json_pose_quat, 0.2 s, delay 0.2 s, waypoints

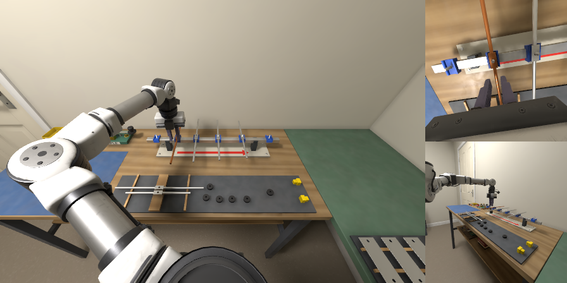R 776 169 922, 0 -1 -100, 6 -100 1, 21. Base. Head 0 42. Camera 254 0 1367, 74 0 -67, 0 -100 0
{"arm": {"position": [0.776, 0.169, 0.922], "rotation": [0.005, 1.000, 0.030, 0.001], "gripper": 0.021}, "base": [0.000, 0.000, 0.000], "head": [0.002, 0.731]}

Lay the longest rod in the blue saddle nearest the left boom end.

{"arm": {"position": [0.676, 0.175, 0.936], "rotation": [0.001, 0.941, 0.339, 0.000], "gripper": 0.013}, "base": [-0.001, 0.000, 0.000], "head": [0.007, 0.731]}
